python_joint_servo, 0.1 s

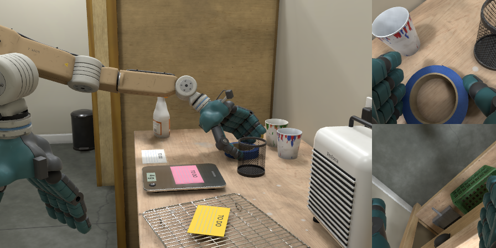R joints 64 -12 58 3 -117 -63, 610 37 97, -1 0 -100, 0 100 0, 156, tips 0 -96 181, 43 93 184, 14 93 184, -14 93 184, -43 93 184. L joints 21 64 40 83 -39 40, 587 837 43, 73 23 -64, 11 -97 -23, 95, tips 0 60 180, 43 -61 183, 14 -61 183, -14 -61 183, -43 -61 183. Torso joints 534. Camera 1202 -290 463, -58 77 -27, 80 60 0
right.servo_j([1.111, -0.205, 1.017, 0.060, -2.035, -1.091])
right.gripper.move(0.156)
right.move_thumb(0.000, -0.096, 0.181)
right.move_index(0.043, 0.093, 0.184)
right.move_middle(0.014, 0.093, 0.184)
right.move_ring(-0.014, 0.093, 0.184)
right.move_little(-0.043, 0.093, 0.184)
left.servo_j([0.368, 1.113, 0.704, 1.455, -0.673, 0.704])
left.gripper.move(0.095)
left.move_thumb(0.000, 0.060, 0.180)
left.move_index(0.043, -0.061, 0.183)
left.move_middle(0.014, -0.061, 0.183)
left.move_ring(-0.014, -0.061, 0.183)
left.move_little(-0.043, -0.061, 0.183)
torso.move(0.534)

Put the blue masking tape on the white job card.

right.servo_j([1.110, -0.205, 1.019, 0.060, -2.036, -1.092])
left.servo_j([0.342, 1.151, 0.771, 1.437, -0.694, 0.777])
left.gripper.move(0.080)
left.move_thumb(0.000, 0.036, 0.178)
left.move_index(0.043, -0.047, 0.183)
left.move_middle(0.014, -0.047, 0.183)
left.move_ring(-0.014, -0.046, 0.183)
left.move_little(-0.043, -0.048, 0.184)
